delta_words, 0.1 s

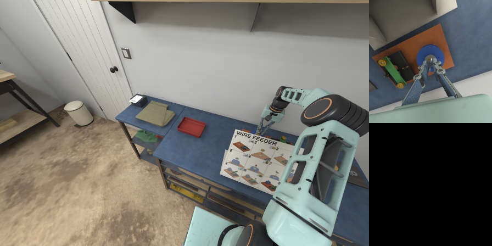R 501 612 530, 0 100 0, -85 0 53, 15. Base. Camera 1544, 0 71 70, 100 0 0

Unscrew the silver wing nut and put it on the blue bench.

R right 1 up 1 ccw 1 close 15 B500500500
